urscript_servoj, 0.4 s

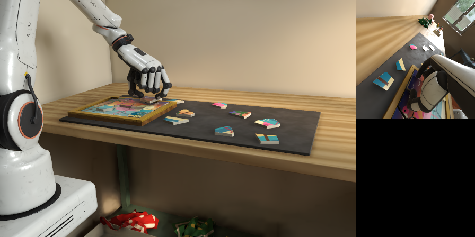R joints -11 19 98 -64 90 89, 605 -31 37, 0 0 -100, -2 -100 0, 28, tips 23 33 155, 24 100 157, 9 64 89, -15 61 80, -31 59 72. Torso joints 358. Camera -385 -569 309, 88 38 -29, 39 -92 -3
servoj([-0.1898, 0.3299, 1.7127, -1.1115, 1.5641, 1.5578])
rq_move(203)
set_thumb([0.023, 0.033, 0.155])
set_index([0.024, 0.100, 0.157])
set_middle([0.009, 0.064, 0.089])
set_ring([-0.015, 0.061, 0.080])
set_little([-0.031, 0.059, 0.072])
set_torso([0.358])

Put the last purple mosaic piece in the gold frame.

servoj([-0.1932, 0.3367, 1.7278, -1.1136, 1.5427, 1.5878])
rq_move(232)
set_thumb([0.023, 0.040, 0.153])
set_index([0.025, 0.092, 0.154])
set_middle([0.009, 0.064, 0.090])
set_ring([-0.014, 0.061, 0.080])
set_little([-0.030, 0.059, 0.072])
